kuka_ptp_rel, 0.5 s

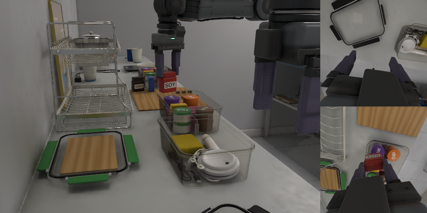R joints 5 -2 -10 90 -15 -95 94, 452 -147 158, 0 0 -100, -93 -36 1, 49. L joints 3 3 20 98 8 -102 -29, 419 409 197, 0 0 -100, 0 -100 0, 94. Torso joints 757. Base. Camera 674 758 324, -20 -93 -29, -98 21 0

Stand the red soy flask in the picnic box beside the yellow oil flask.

R: PTP_REL {A1 -0.91, A2 0.56, A3 -9.10, A4 1.09, A5 11.76, A6 -0.15, A7 17.63}
R: GRIP(43.5)
